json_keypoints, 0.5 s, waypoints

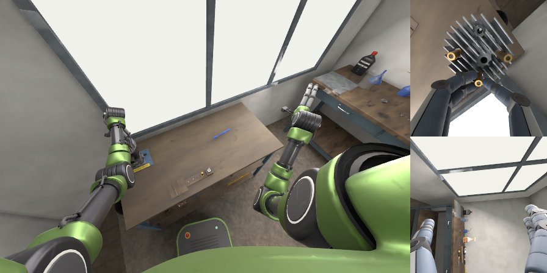R 547 -614 535, 77 -64 0, 0 0 100, 126, tips 0 -87 139, 12 86 140, -12 85 140. L 723 364 276, -1 -1 -100, 55 84 -2, 9, tips 0 16 146, 12 -11 146, -12 -10 146. Base. Camera 105 -16 1029, 56 -12 -82, -22 -98 0
{"right": {"points": [454.6, -537.2, 535.3, 546.7, -614.2, 462.4, 546.6, -614.1, 608.5], "thumb": [0.0, -86.9, 138.9], "index": [11.5, 85.6, 139.6], "middle": [-11.5, 85.4, 139.9]}, "left": {"points": [724.3, 365.5, 396.0, 731.1, 376.2, 275.8, 715.1, 351.9, 276.3], "thumb": [0.0, 15.8, 145.7], "index": [11.5, -10.9, 146.0], "middle": [-11.5, -9.8, 146.0]}, "base": [0.0, 0.0, 0.000]}

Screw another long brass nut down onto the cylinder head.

{"right": {"points": [455.4, -537.2, 535.3, 547.5, -614.2, 462.6, 547.5, -614.1, 608.2], "thumb": [0.0, -86.8, 139.0], "index": [11.5, 86.6, 138.8], "middle": [-11.5, 85.5, 139.3]}, "left": {"points": [704.1, 363.0, 396.7, 710.5, 381.8, 276.7, 733.4, 348.2, 279.5], "thumb": [0.0, 19.5, 145.8], "index": [11.5, -18.0, 147.0], "middle": [-11.5, -17.6, 145.7]}, "base": [0.2, 0.4, 0.000]}
